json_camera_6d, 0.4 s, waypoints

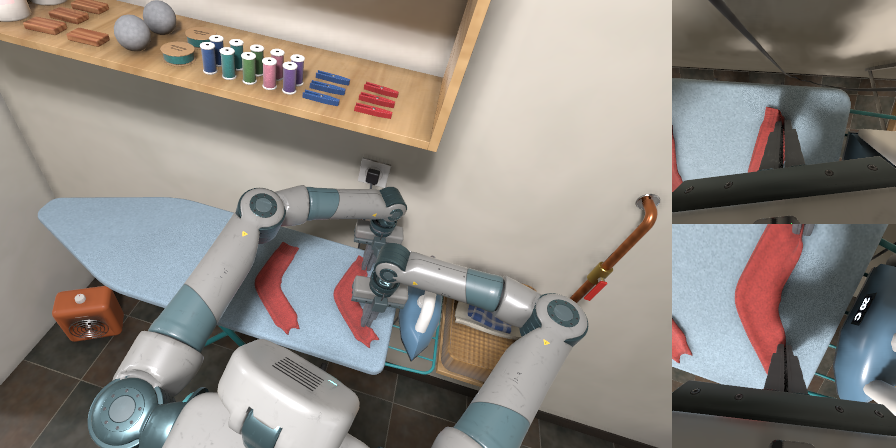R 81 260 1086, -17 67 72, 98 17 8, 2. L 92 124 1218, -17 67 72, 98 17 8, 4. Base. Camera 1844, 11 -68 -72
{"right": {"position": [0.081, 0.260, 1.086], "rotation": [0.069, -0.721, 0.690, 0.982, 0.170, 0.080], "gripper": 0.002}, "left": {"position": [0.092, 0.124, 1.218], "rotation": [0.067, -0.721, 0.690, 0.982, 0.168, 0.081], "gripper": 0.004}, "base": [0.000, 0.000, 0.000]}

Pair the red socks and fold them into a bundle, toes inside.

{"right": {"position": [0.031, 0.178, 1.008], "rotation": [0.059, -0.722, 0.689, 0.991, 0.123, 0.044], "gripper": 0.000}, "left": {"position": [0.041, 0.041, 1.138], "rotation": [0.058, -0.721, 0.690, 0.991, 0.122, 0.044], "gripper": 0.006}, "base": [0.000, 0.000, 0.000]}
